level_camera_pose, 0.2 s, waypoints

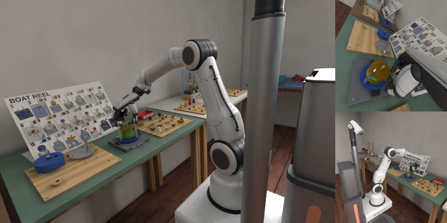R -259 362 923, -6 100 -3, -96 -7 -29, 8, tips 25 46 155, 25 88 157, 9 62 105, -14 57 93, -30 56 85. Base. Camera 426, -2 30 95, 100 8 0
R435591481494600497404493471008t500500500i500500500m500500500r500500500l500500500 B500500500

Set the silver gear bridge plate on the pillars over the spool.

R435587481494600497404493471008r500500501l501500500
